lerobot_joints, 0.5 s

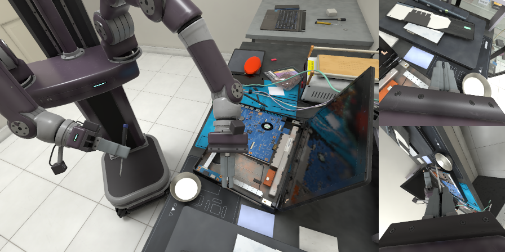R joints -21 4 72 79 126 43 146, 457 95 893, 43 76 -49, -67 -9 -74, 9. L joints 26 40 44 60 90 39 49, 620 309 835, 69 -36 -63, -47 -88 0, 4. Torso joints 647. Camera 811 177 1291, -66 19 -73, 38 92 -10
{"right_j1.pos": -20.9, "right_j2.pos": 4.4, "right_j3.pos": 71.5, "right_j4.pos": 79.1, "right_j5.pos": 126.1, "right_j6.pos": 43.5, "right_j7.pos": 145.5, "right_grip.pos": 9, "left_j1.pos": 26.3, "left_j2.pos": 39.9, "left_j3.pos": 44.0, "left_j4.pos": 59.7, "left_j5.pos": 89.7, "left_j6.pos": 39.2, "left_j7.pos": 49.3, "left_grip.pos": 4, "t1.pos": 646.5}

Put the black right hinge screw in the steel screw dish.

{"right_j1.pos": -20.9, "right_j2.pos": 4.4, "right_j3.pos": 71.5, "right_j4.pos": 79.1, "right_j5.pos": 126.2, "right_j6.pos": 43.4, "right_j7.pos": 145.5, "right_grip.pos": 0, "left_j1.pos": 14.7, "left_j2.pos": 20.5, "left_j3.pos": 57.7, "left_j4.pos": 72.7, "left_j5.pos": 104.9, "left_j6.pos": 25.1, "left_j7.pos": 43.8, "left_grip.pos": 0, "t1.pos": 646.5}
